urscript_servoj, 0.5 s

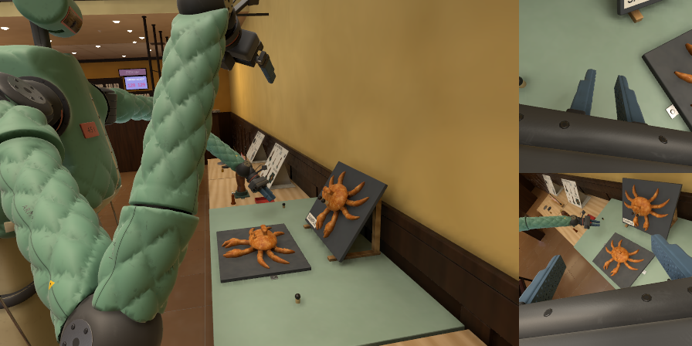R joints 41 43 1 133 -83 86 20, 586 -228 1520, 36 82 -45, 79 -52 -32, 110. L joints 79 76 -118 96 -30 13 -76, 726 543 957, 58 -47 -67, -61 -79 3, 26. Torso joints 910. Camera 527 -973 1469, 9 97 -24, 99 -11 -6
servoj([0.7169, 0.7471, 0.0121, 2.3205, -1.4489, 1.5040, 0.3472]) # right
rq_move(0) # right
servoj([1.3816, 1.3292, -2.0595, 1.6764, -0.5232, 0.2190, -1.3263]) # left
rq_move(195) # left
set_torso([0.910])

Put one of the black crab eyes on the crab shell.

servoj([0.7103, 0.7470, 0.0144, 2.3217, -1.4501, 1.5028, 0.3436]) # right
servoj([1.2435, 1.3397, -1.9239, 1.5325, -0.3555, 0.1343, -1.3907]) # left
set_torso([0.912])
